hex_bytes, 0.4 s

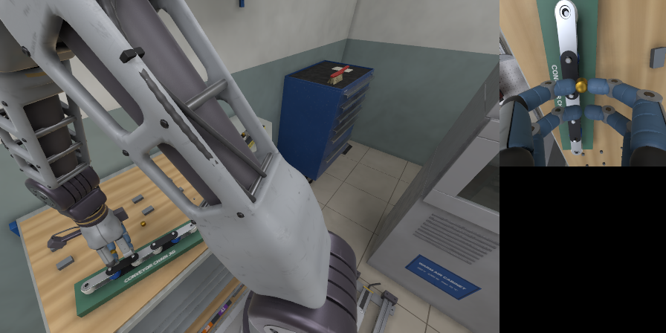R -337 512 265, 0 100 1, -61 -1 79, 11, tips 18 -14 131, 18 13 131, -18 9 130, -18 -9 130. Base. Camera 604, 0 65 76, 100 0 0

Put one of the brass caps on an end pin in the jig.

8EA7498AF800800800FFF8008008008008008008007F17FB800800800800800800
